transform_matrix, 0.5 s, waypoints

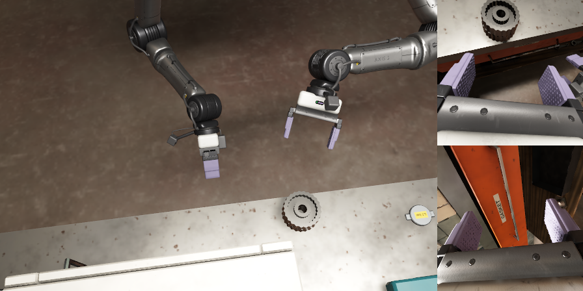R 457 -170 840, 83 0 -56, -56 0 -83, 94. L 474 68 1014, 75 -33 -58, -40 -92 0, 94. Camera 840 -172 1827, -42 3 -91, 12 99 -2
right matrix: 0.005 -0.559 0.829 0.457 -1.000 -0.003 0.004 -0.170 0.000 -0.829 -0.559 0.840; gripper: 0.094
left matrix: 0.526 -0.400 0.750 0.474 -0.232 -0.916 -0.326 0.068 0.818 -0.002 -0.575 1.014; gripper: 0.094

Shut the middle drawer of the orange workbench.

done
